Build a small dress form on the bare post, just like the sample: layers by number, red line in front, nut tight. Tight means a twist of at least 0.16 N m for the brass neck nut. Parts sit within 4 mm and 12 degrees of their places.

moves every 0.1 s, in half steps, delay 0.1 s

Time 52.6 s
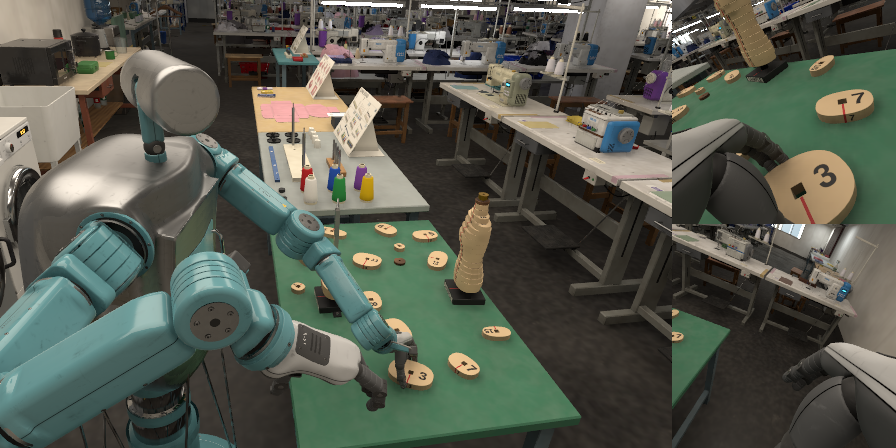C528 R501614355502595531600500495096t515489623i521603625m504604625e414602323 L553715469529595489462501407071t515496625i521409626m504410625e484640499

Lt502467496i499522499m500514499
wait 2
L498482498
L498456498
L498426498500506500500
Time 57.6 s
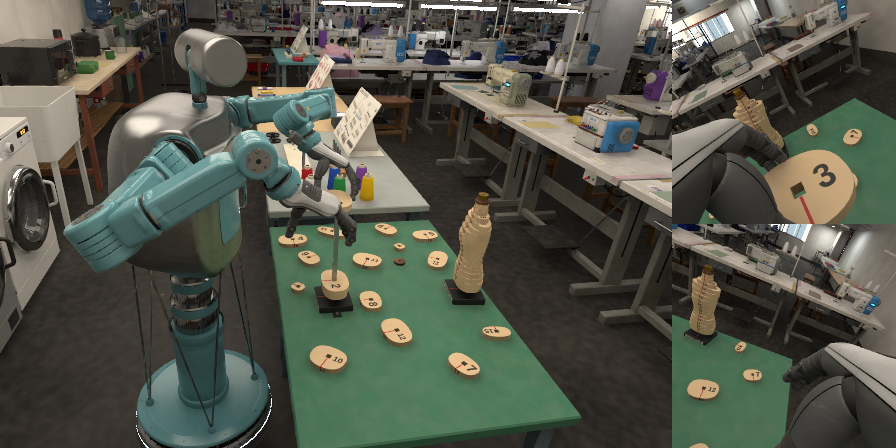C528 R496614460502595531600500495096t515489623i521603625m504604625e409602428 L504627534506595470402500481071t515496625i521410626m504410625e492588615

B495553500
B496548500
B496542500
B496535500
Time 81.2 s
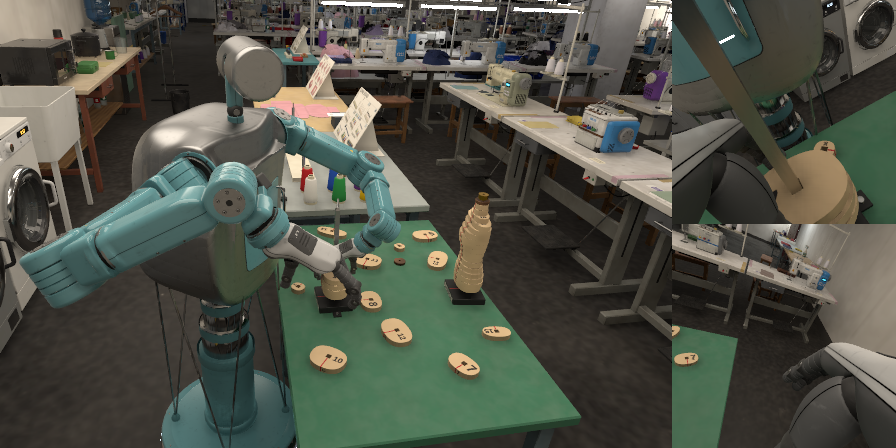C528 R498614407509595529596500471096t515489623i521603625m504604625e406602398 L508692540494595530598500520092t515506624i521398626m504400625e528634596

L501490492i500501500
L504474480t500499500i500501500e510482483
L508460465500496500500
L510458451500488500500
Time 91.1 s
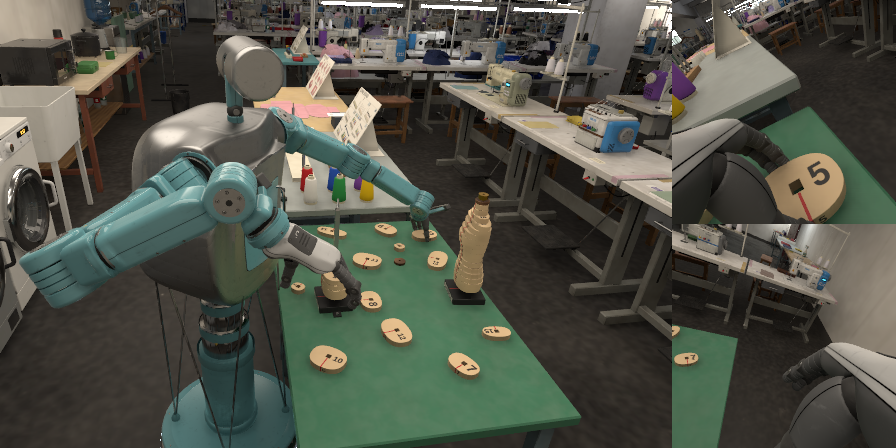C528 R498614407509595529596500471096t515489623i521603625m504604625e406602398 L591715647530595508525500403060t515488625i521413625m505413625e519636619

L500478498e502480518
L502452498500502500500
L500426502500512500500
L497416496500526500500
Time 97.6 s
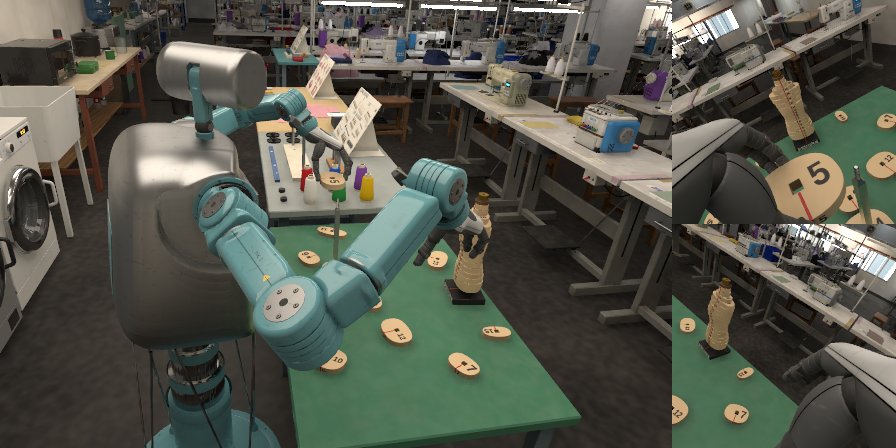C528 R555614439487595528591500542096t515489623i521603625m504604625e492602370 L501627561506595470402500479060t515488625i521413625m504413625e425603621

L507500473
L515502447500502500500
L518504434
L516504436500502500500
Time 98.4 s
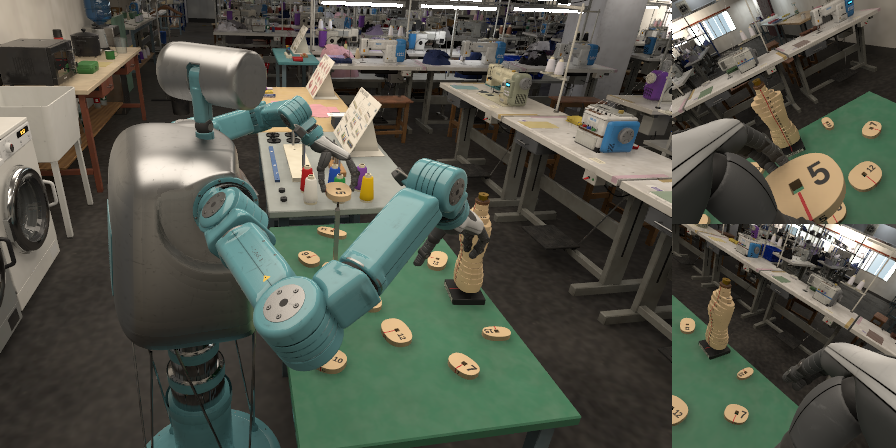C528 R555614439487595528591500542096t515489623i521603625m504604625e492602370 L506629544506595470402500481060t515488625i521413625m504413625e442603615

L501524496
L500532500
L500538502
L500540500
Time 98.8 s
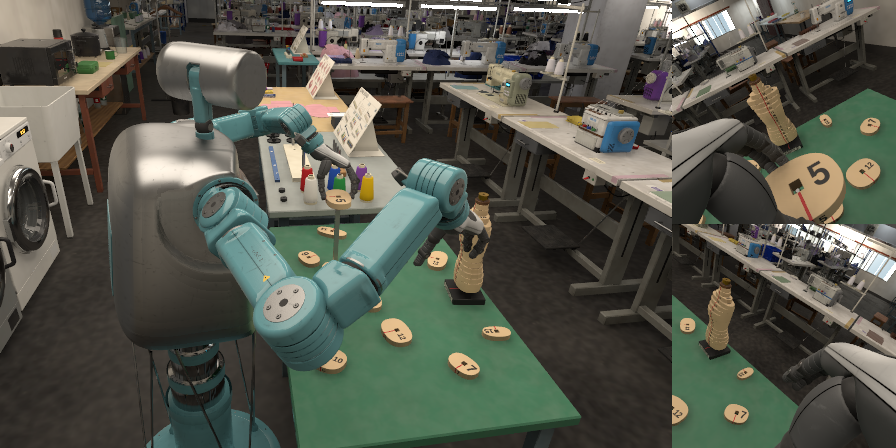C528 R555614439487595528591500542096t515489623i521603625m504604625e492602370 L506635544506595470402500481060t515488625i521413625m504413625e441607615

L500538500
L500540500e492516503
L500552500
L500566500
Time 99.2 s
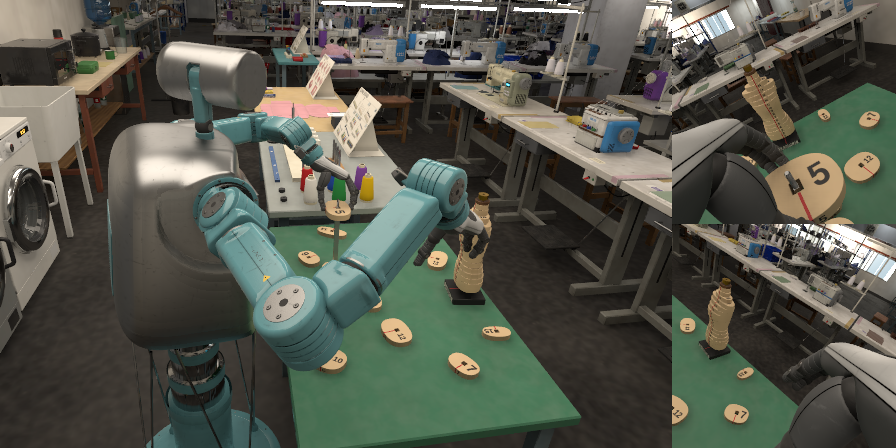C528 R555614439487595528591500542096t515489623i521603625m504604625e492602370 L506644544506595470402500481060t515488625i521413625m504413625e440611616

L500586500
L500602500
L500610500
L500608500e483552490
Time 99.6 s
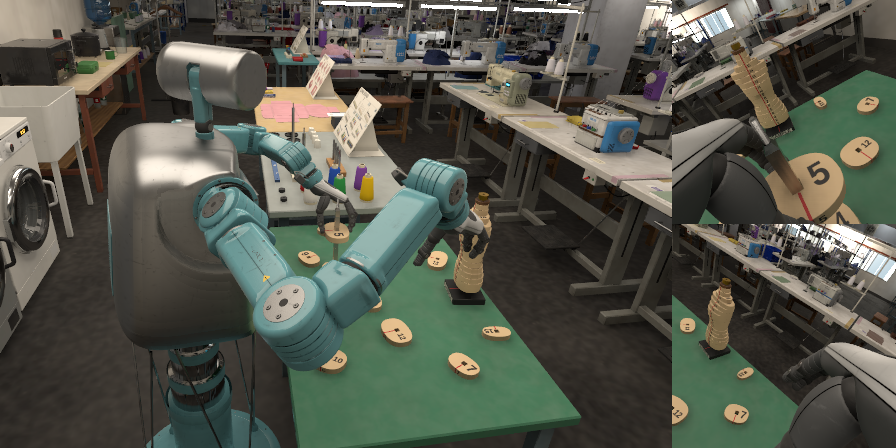C528 R555614439487595528591500542096t515489623i521603625m504604625e492602370 L506664544506595470402500481060t515488625i521413625m504413625e436623614

L500604500e485546490
L498594500e485542488
L498572500
L498546500
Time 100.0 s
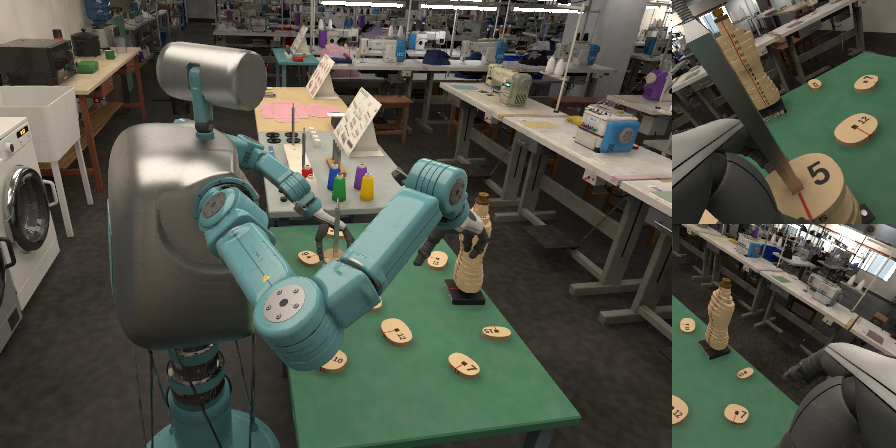C528 R555614439487595528591500542096t515489623i521603625m504604625e492602370 L506683544506595470402500481060t515488625i521413625m504413625e433631612

L500528500
L500518500
L500512500
L500508500
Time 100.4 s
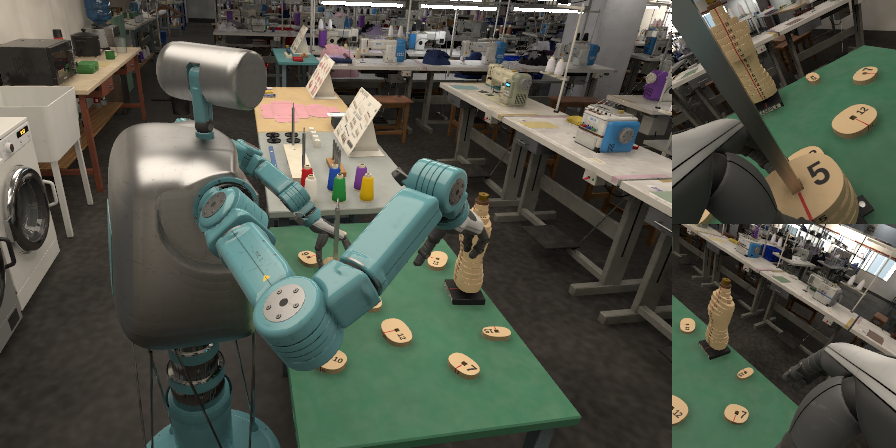C528 R555614439487595528591500542096t515489623i521603625m504604625e492602370 L506688544506595470402500481060t515488625i521413625m504414625e433634611

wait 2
Lt501474496i500517499m500510499
Lt500491499i500506500m500503500
Lt500501500i500499500m500499500
Lt500501500i500498500
Lt500501500i500498500m500498500
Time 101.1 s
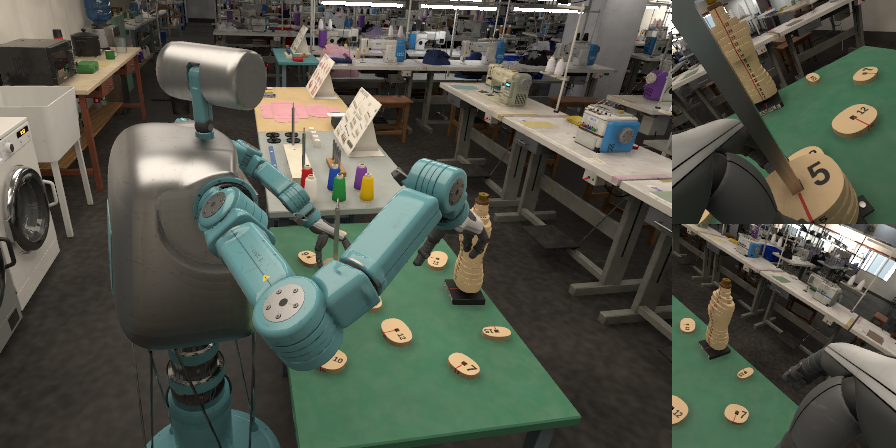C528 R555614439487595528591500542096t515489623i521603625m504604625e492602370 L506688544506595470402500481063t515491624i521412625m504413625e432634611

Lt500501500i500498500m500498500
Lt500506500i500495500m500494500
Lt500514499i500490500m500489500
Lt500512500i500490500
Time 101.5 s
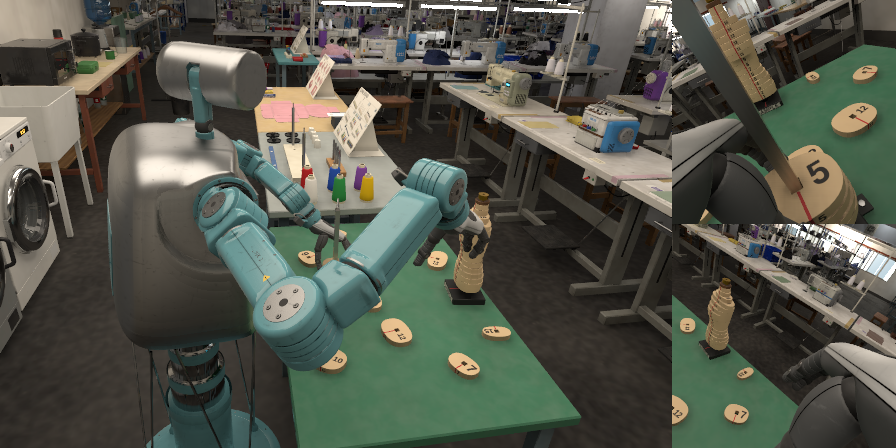C528 R555614439487595528591500542096t515489623i521603625m504604625e492602370 L506688544506595470402500481075t515497624i521406626m504406625e433634611

Lt500507500i500495500m500496500
L500498502i500501500m500501500
L498482514i500504500
L495466528500502500500
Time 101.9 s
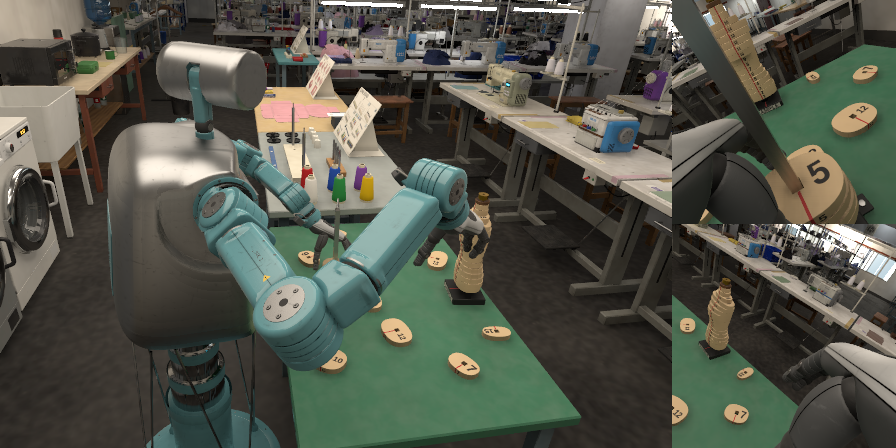C528 R555614439487595528591500542096t515489623i521603625m504604625e492602370 L506687545506595470402500481086t515504624i521402626m504403625e432633612

L493458539500508500500
L492460547500516500500
L492466545500526500500
L491472539500534500500t500498500i500501500m500502500
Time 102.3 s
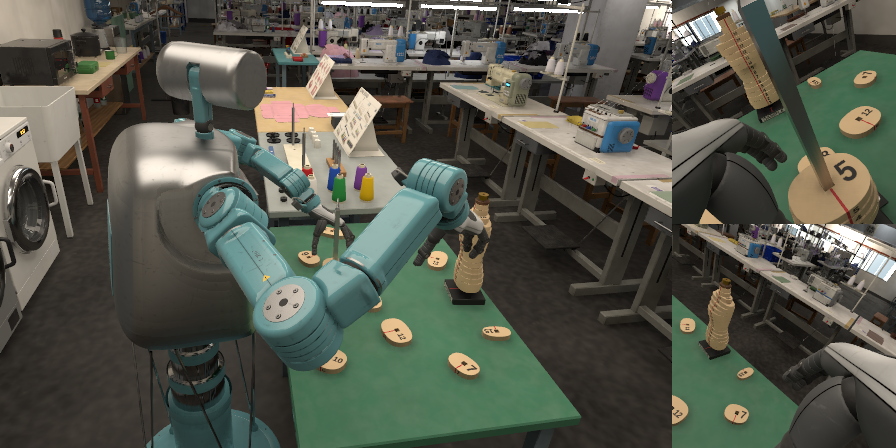C528 R555614439487595528591500542096t515489623i521603625m504604625e492602370 L504679554503595469400500492085t515504624i521404625m504403625e425624617

L494472533500538500500t500496500i500502500
L494470530500540500500t500498500i500501500
L493470527500540502500t500495500i500503500m500502500
L491468527500540502500t500501500i500499500m500501500e495464507
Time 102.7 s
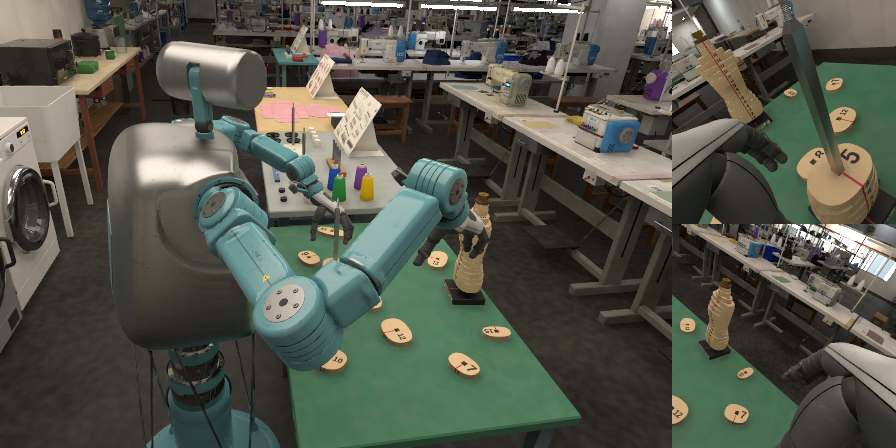C528 R555614439487595528591500542096t515489623i521603625m504604625e492602370 L502673560494595470402500519080t515500625i521406626m504405625e422615621

L491466525500540500500i500499500e495470505
L489468523498540500500m500499500e498480504
L487470523498540500500
L485470524500540500500
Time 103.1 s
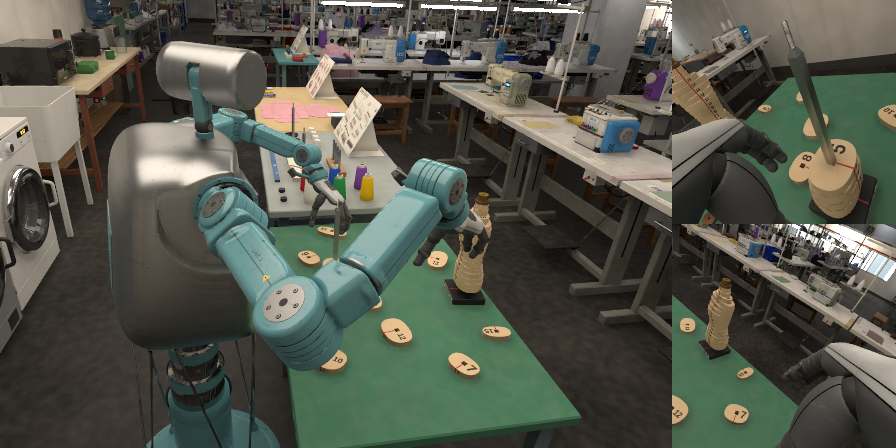C528 R555614439487595528591500542096t515489623i521603625m504604625e492602370 L499667566486595473411500546081t515502624i521405626m504405625e421611621

L483474526500540500500
L480482528500542502500
L480494530500542502500
L480504532500540500500
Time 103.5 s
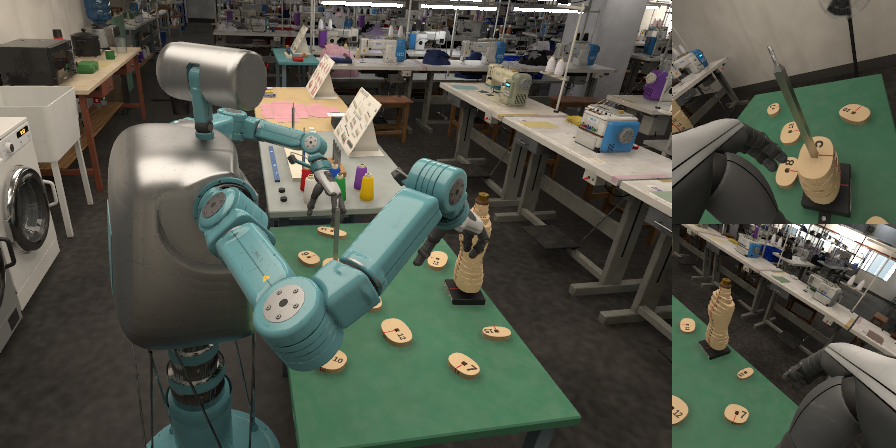C528 R555614439487595528591500542096t515489623i521603625m504604625e492602370 L495663572479595478428500570082t515502624i521405626m504405625e422611621

L482516532500540500500
L484522530500540500500
L486528529500540500500
L489530527500538500500
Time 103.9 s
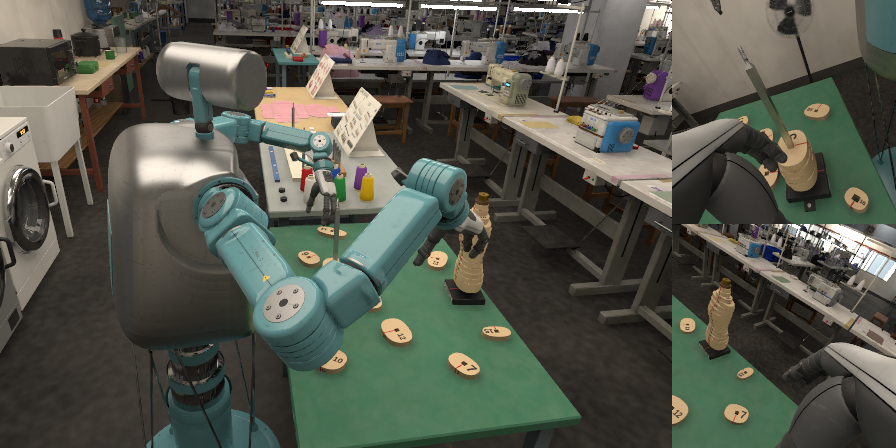C528 R555614439487595528591500542096t515489623i521603625m504604625e492602370 L492667579474595484451501587082t515502624i521405626m504405625e426613620

L491532525502538500500e536510488
L491532523502540500500e540508487
L491534521502540500500e536510486
L491536521500540500500e536514484
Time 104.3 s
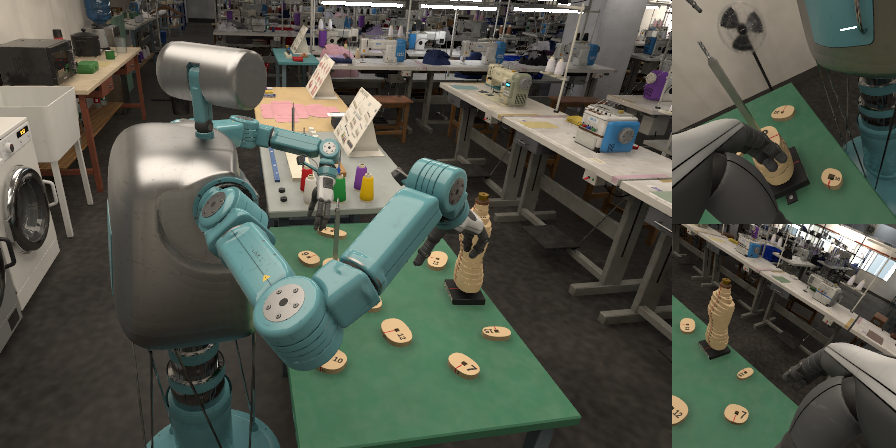C528 R555614439487595528591500542096t515489623i521603625m504604625e492602370 L490674584470595493478500597082t515502624i521405626m504405625e433616618

L493536521500540502500
L494536519502538500500
L494536517502538500500
L494538517502540500500
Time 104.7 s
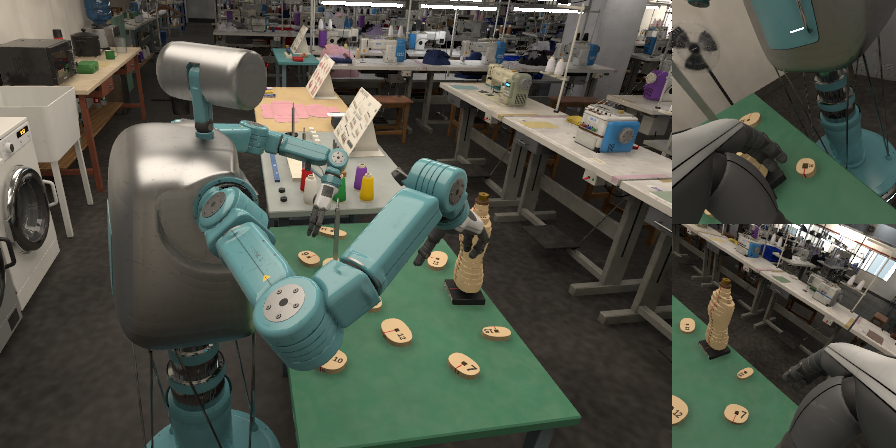C528 R555614439487595528591500542096t515489623i521603625m504604625e492602370 L488681588469595501506500600082t515502624i521405626m504405625e440619614

L494538515500540500500
L494538515500540500500
L496538516502540500500
L496540514502538500500
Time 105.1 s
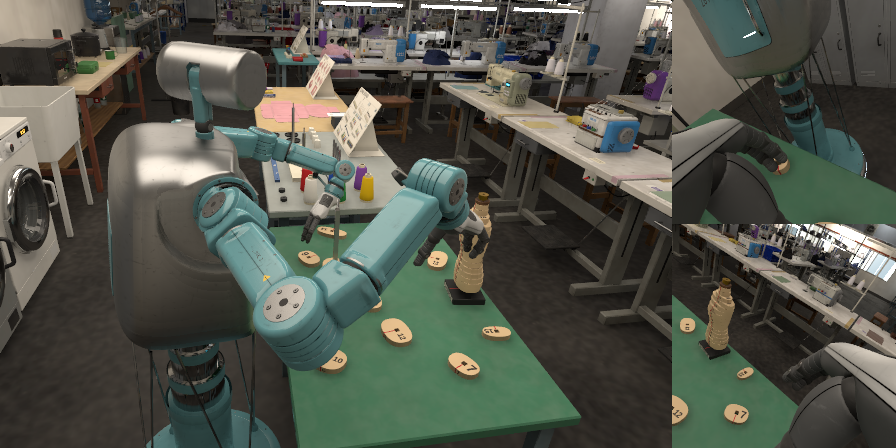C528 R555614439487595528591500542096t515489623i521603625m504604625e492602370 L487689592471595510534500594082t515502624i521405626m504405625e447623609

L497540512500538500500
L495540511500540500500e527510479
L497540510502540500500e525508477
L497540510502540498500
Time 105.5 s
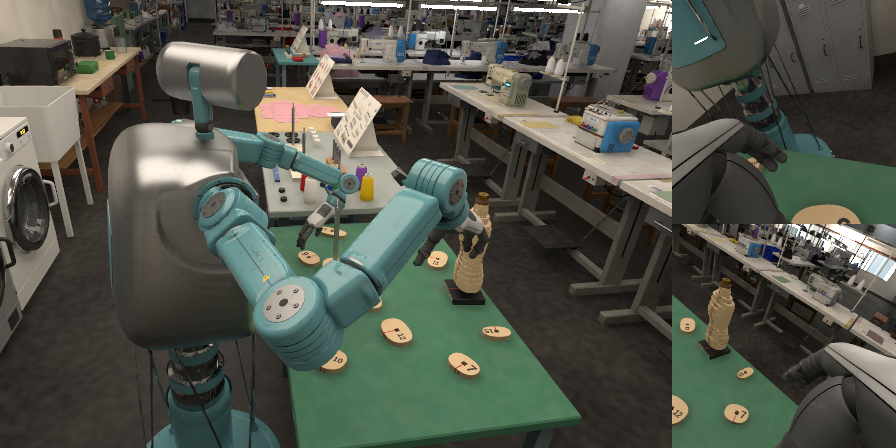C528 R555614439487595528591500542096t515489623i521603625m504604625e492602370 L486698595475595518559500581082t515502624i521405626m504405625e452625604

L497542506500538500500
L498542504500538500500
L498536502500534500500
L498530502500528500500
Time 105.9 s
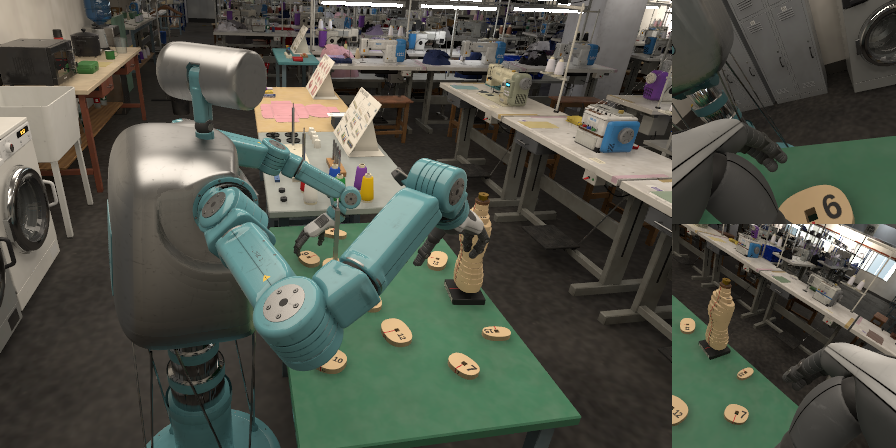C528 R555614439487595528591500542096t515489623i521603625m504604625e492602370 L486706596481595524579500562082t515502624i521405626m504405625e456629599

L500518502500516500500
L500506500
hold
hold
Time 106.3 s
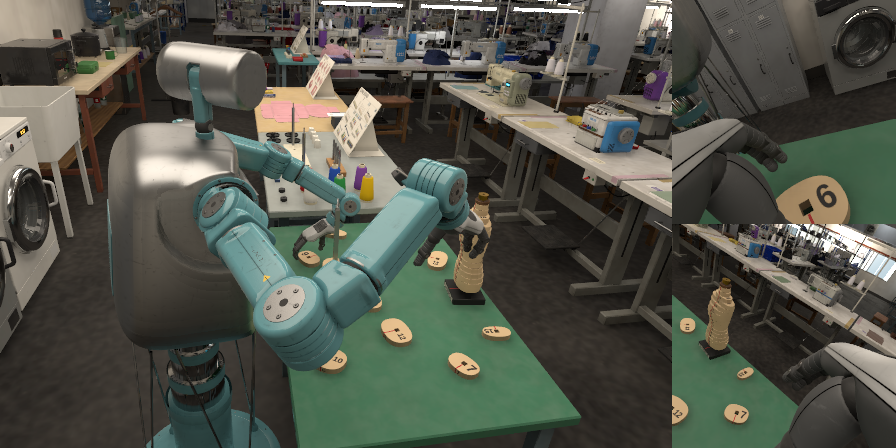C528 R555614439487595528591500542096t515489623i521603625m504604625e492602370 L486708596482595525583501556082t515502624i521405626m504405625e456630598

hold
L506508501500504500500
L510516503
L508526501500504500500
L502530500t500498500i500502500m500503500
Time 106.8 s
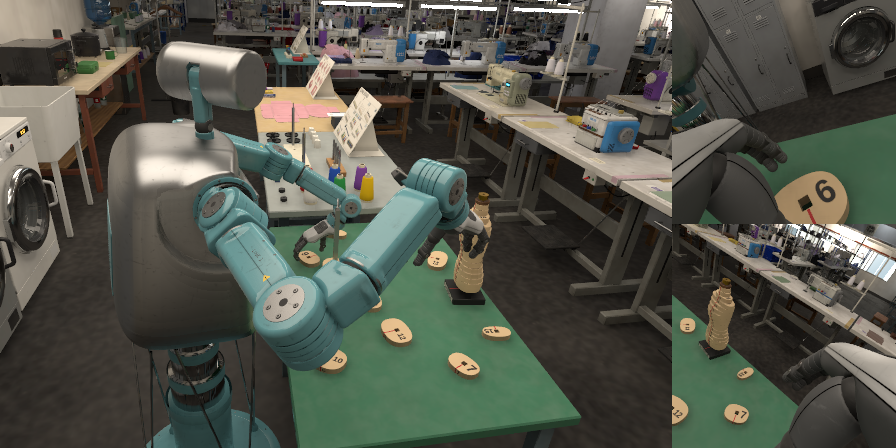C528 R555614439487595528591500542096t515489623i521603625m504604625e492602370 L487710597483595526584501554082t515502624i521405626m504405625e458632595

L500526500t500495500i500504500m500505500
L500518500i500504500m500505500
L500510500t500496500i500504500m500504500
L500504500t500494500i500504500
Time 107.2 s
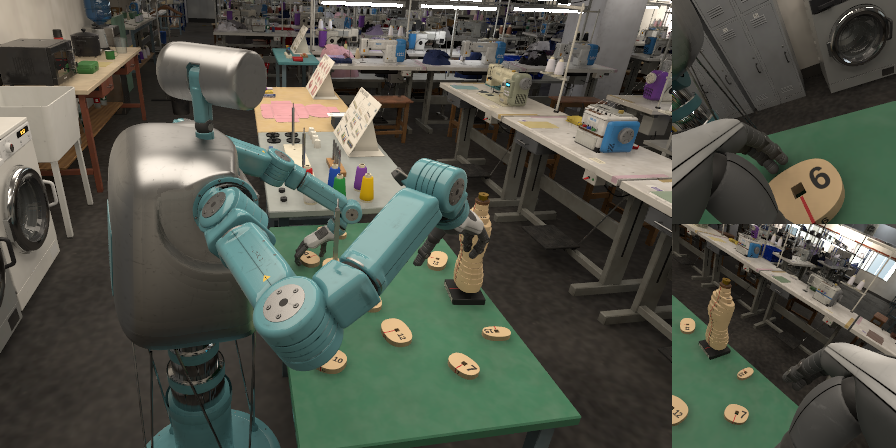C528 R555614439487595528591500542096t515489623i521603625m504604625e492602370 L487715597483595526584501554073t515497625i521408625m504409625e459635592

Lt500485500i500510500m500506500
Lt501481499i500512500m500508500
Lt501473496i500518499m500513499
Lt502471494i500521497m500512498
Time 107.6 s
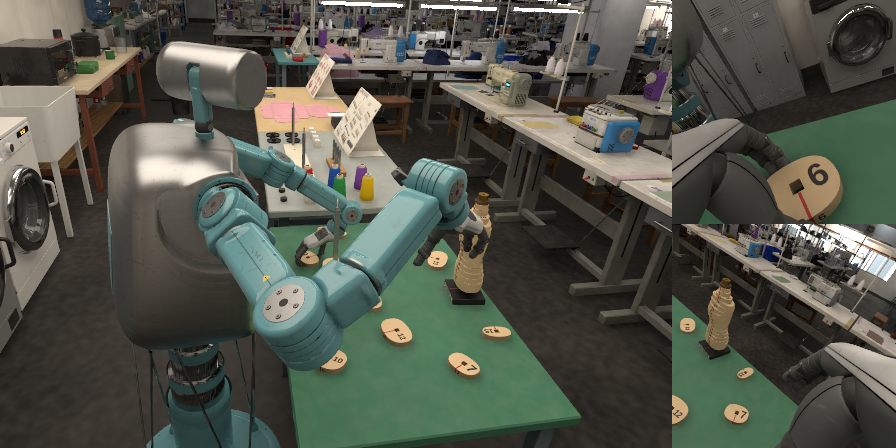C528 R555614439487595528591500542096t515489623i521603625m504604625e492602370 L487715596483595526584501554057t515487625i521415626m505414625e459635592

hold
Lt503469493i499525496m500514498
hold
hold
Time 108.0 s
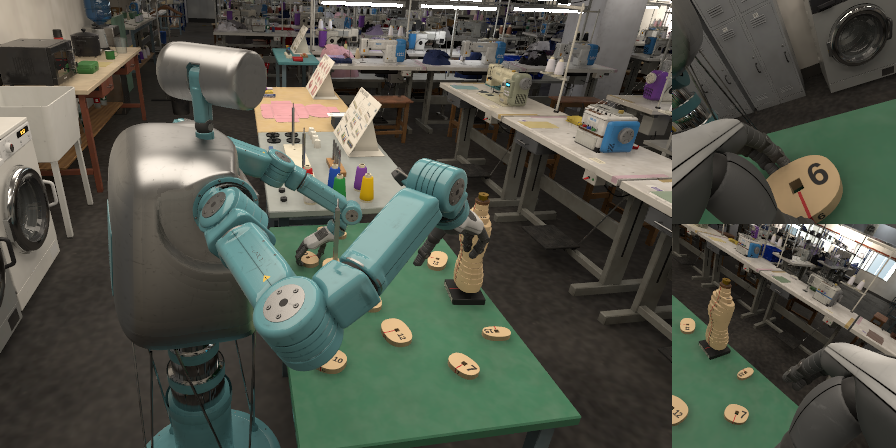C528 R555614439487595528591500542096t515489623i521603625m504604625e492602370 L487716596483595526584501554055t515486625i521416625m505416625e459635592

hold
L500478500
L500456500500498498500
L500444500500486500500e488464535
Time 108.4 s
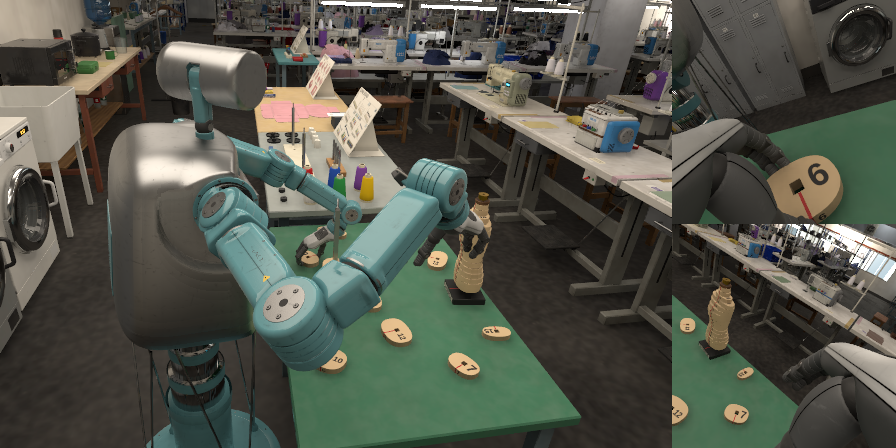C528 R555614439487595528591500542096t515489623i521603625m504604625e492602370 L487713596483595526584500554055t515487625i521417625m504417625e458632596

L500448500500474500500
L502452496500466500500
L503454494500462500500
L503456494500460502500
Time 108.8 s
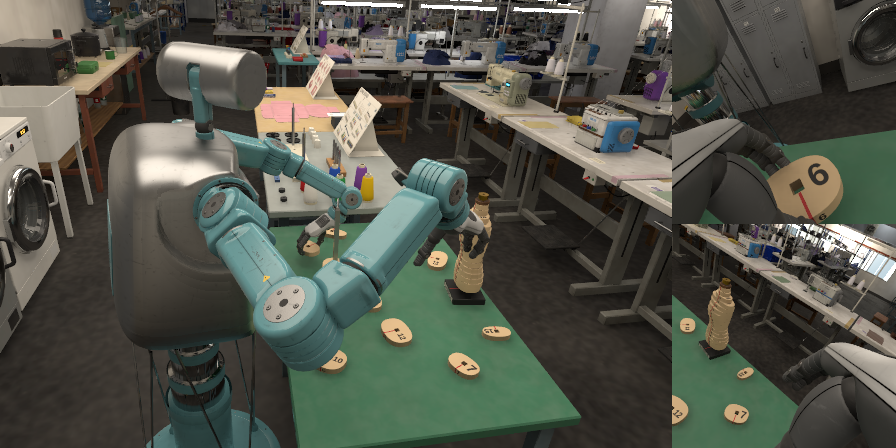C528 R555614439487595528591500542096t515489623i521603625m504604625e492602370 L487702596479595523573500569055t516487625i521417625m504417625e455627601

L503456492500460502500
L503458488500460500500
L502458488500460500500
L502458488500462500500
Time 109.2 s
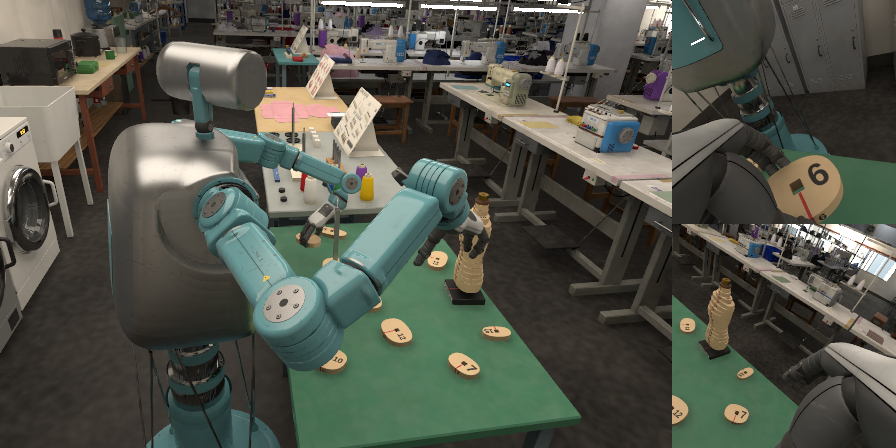C528 R555614439487595528591500542096t515489623i521603625m504604625e492602370 L488693594473595516550499587055t516487625i521417625m504417625e450624606

L503458488498462500500
L506458487498460500500e473480523
L506460487500460500500e473478523
L506460485500460500500
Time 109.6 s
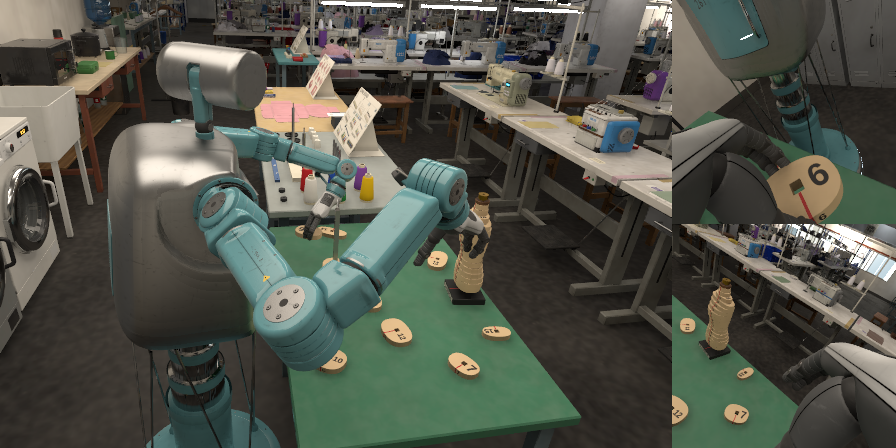C528 R555614439487595528591500542096t515489623i521603625m504604625e492602370 L488684591470595507524500597055t516487625i521417625m504417625e444619611

L504460484498462500500
L506460485498462500500
L506460485500460500500
L506460483500460500500
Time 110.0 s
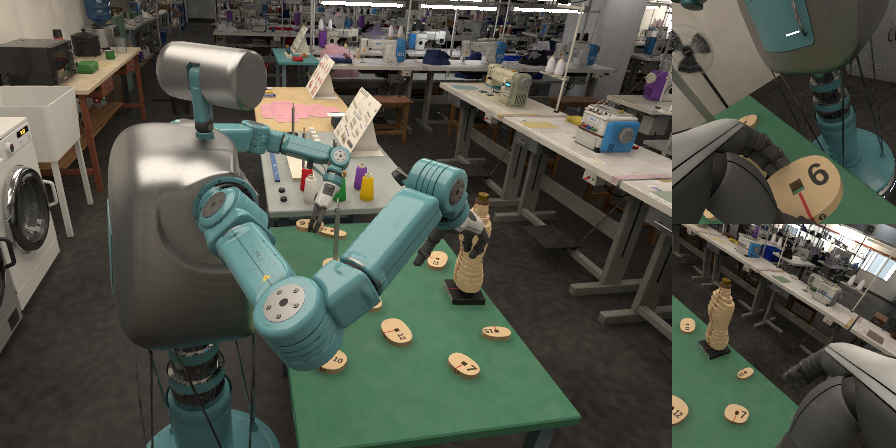C528 R555614439487595528591500542096t515489623i521603625m504604625e492602370 L490676587469595499496500600055t516487625i521417625m504417625e437617616

L506462483500460500500
L508462483498462500500t502467492m500511498
L508462483498462500500e468478514
L508462481500460500500
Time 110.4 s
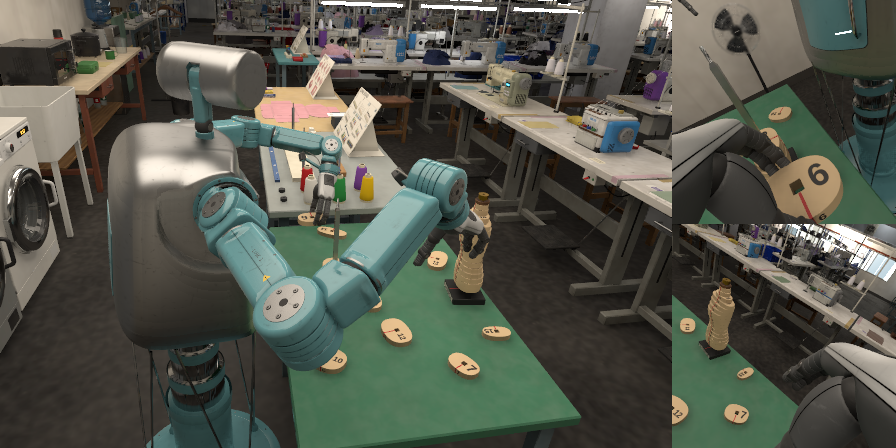C528 R555614439487595528591500542096t515489623i521603625m504604625e492602370 L491668583471595490468500595055t515487625i521417625m504417625e430613619

L508462481500460500500
L508462481498460500500
L510462481498462500500
L510462481500462500500
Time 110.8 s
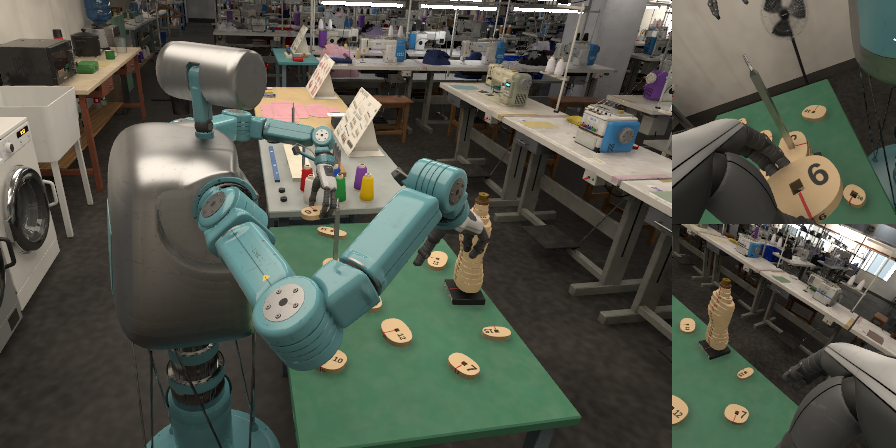C528 R555614439487595528591500542096t515489623i521603625m504604625e492602370 L493660579475595482442500581055t515487625i521417625m504417625e423610621

L510462481500460500500
L510462481500460500500
L510462481500460500500
L510462481500462500500
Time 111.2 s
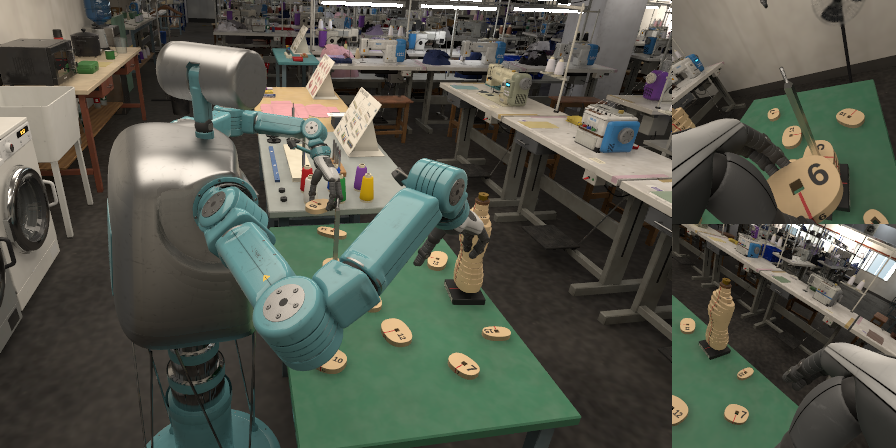C528 R555614439487595528591500542096t515489623i521603625m504604625e492602370 L496652574481595476421500562055t515487625i521417625m504417625e418606622

L510462481498462500500
L509462479498460500500
L510462481500460500500e492474501
L510462481500460500500
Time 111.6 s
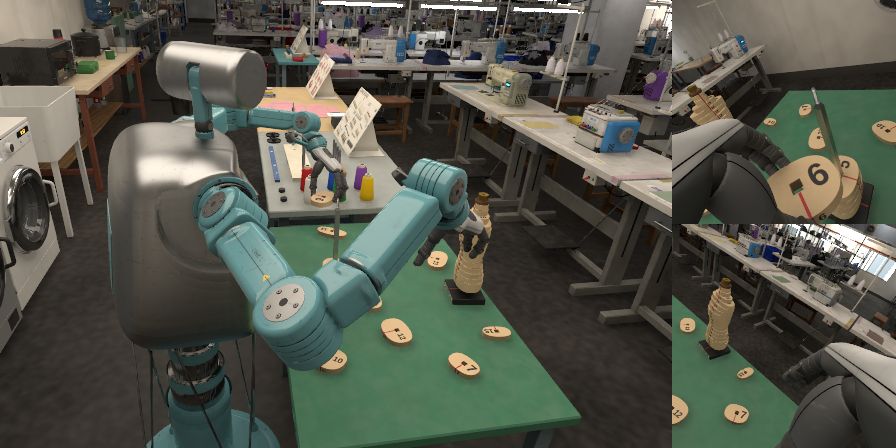C528 R555614439487595528591500542096t515489623i521603625m504604625e492601370 L498644570489595471407500537055t515487625i521417625m504417625e415602623

L511462479500460500500
L509462479498460500500
L508462481498462500500
L508462481500462500500
